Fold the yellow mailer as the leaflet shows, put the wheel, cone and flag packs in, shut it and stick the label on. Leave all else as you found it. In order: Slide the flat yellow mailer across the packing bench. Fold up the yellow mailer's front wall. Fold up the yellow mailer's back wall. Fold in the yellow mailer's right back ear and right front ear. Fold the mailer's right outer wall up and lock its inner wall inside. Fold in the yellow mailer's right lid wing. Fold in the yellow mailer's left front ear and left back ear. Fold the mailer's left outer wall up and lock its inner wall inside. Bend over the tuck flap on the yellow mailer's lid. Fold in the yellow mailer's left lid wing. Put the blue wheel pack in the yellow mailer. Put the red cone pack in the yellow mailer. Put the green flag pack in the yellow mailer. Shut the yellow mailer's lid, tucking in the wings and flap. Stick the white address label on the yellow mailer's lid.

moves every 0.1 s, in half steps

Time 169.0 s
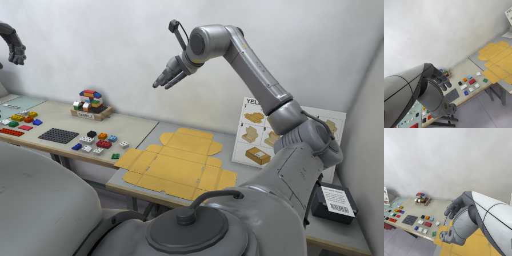C531 R475557425423563506520516597040t514523634i525579635m506579636r489579631e563564346 L366546419500600500473500404041t514478634i525420635m506421635r489420631e302544347

R452482532490516607500e451652489
R477472535486516617500e446652476
R501464536483514621500e452628470
R523464542481514615500e463592472
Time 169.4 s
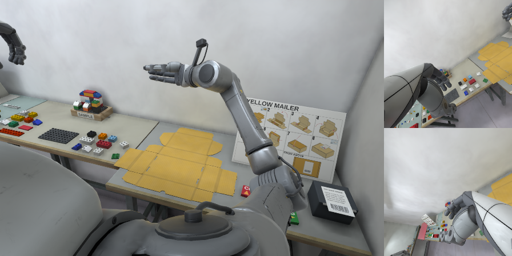C531 R469549432401499511510536593040t514523634i525579635m506579636r489579631e554592342 L366546419500600500473500404041t514478634i525420635m506421635r489420631e302544347

R546470557478516608500e476562477
R574490574475524605500e480548482
R609526592467536601500e482544481
R639570602459546598500e481542479
